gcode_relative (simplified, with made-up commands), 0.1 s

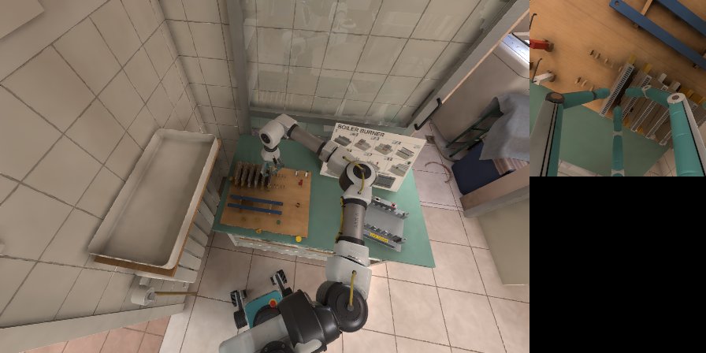R 659 -254 101, 0 0 -100, 51 86 0, 29, tips 0 -20 200, 18 10 200, -18 11 199. Base. Camera 161 -32 991, 47 -18 -86, -36 -93 0

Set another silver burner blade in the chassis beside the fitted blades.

G91 G1 X-0.4 Y-0.1 Z-5.7 A0.0 B0.0 C0.0 S28.3
